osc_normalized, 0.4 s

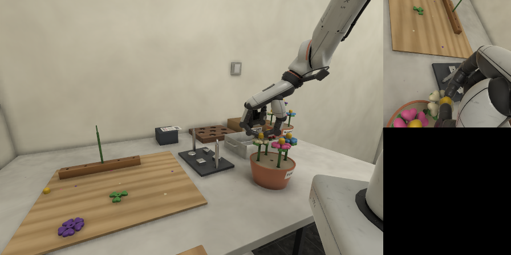R 295 -315 165, -2 -2 -100, 99 12 -2, 2, tips 25 49 154, 26 83 157, 9 63 92, -14 60 82, -31 58 74. Base. Camera 290 298 365, 37 -89 -27, -92 -38 -1

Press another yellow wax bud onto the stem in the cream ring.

[-0.002, 0.001, -0.070, -0.028, 0.048, 0.008, 0.99, 0.000, 0.012, -0.006, 0.000, -0.010, -0.006, 0.000, 0.007, -0.014, 0.003, 0.008, -0.015, -0.002, 0.006, -0.005, 0.000, 0.000, 0.000]
